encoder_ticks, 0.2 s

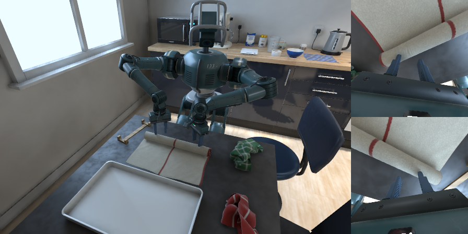R joints 106 30 -118 104 -81 68 29, 441 -115 56, 2 0 -100, 64 -77 1, 44. L joints 101 29 -111 102 -85 73 31, 444 99 56, 2 0 -100, -64 -77 -1, 44. Torso joints 274. Base. Camera 1214 293 705, -78 -32 -54, -38 92 0
3256,2385,706,3229,1125,2820,2380,44,3193,2378,788,3208,1085,2876,2401,44,274,0,0,2048

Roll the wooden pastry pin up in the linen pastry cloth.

3233,2368,714,3154,1144,2829,2322,44,3179,2358,789,3141,1101,2878,2350,44,272,0,0,2048
